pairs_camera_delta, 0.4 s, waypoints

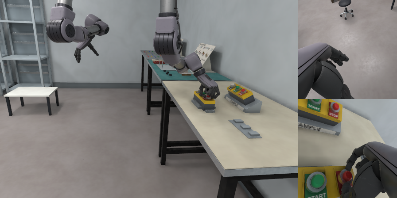R 321 -2 1083, -4 94 35, 85 22 -48, 12, tips 14 27 108, 23 65 110, 5 44 64, -12 42 56, -28 40 51. L -382 -266 1258, 19 76 63, 96 -27 4, 96, tips 15 12 123, 26 -105 124, 5 -106 125, -16 -106 122, -40 -102 103. Base. Camera 1211, 4 -94 -34

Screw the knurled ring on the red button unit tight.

R: position x=-2 y=+0 z=+0 rotation rx=-1.3 ry=+17.6 rz=+6.6 grip=-12 thumb thumb_x=+5 thumb_y=+20 thumb_z=-9 index index_x=-2 index_y=-21 index_z=-12 middle middle_x=+0 middle_y=+0 middle_z=+0 ring ring_x=+0 ring_y=+0 ring_z=+0 little little_x=+0 little_y=+0 little_z=+0 | L: position x=+0 y=+0 z=+0 rotation rx=-0.1 ry=+0.0 rz=+0.0 | base forward=+0 left=+0 turn_left=+0.0
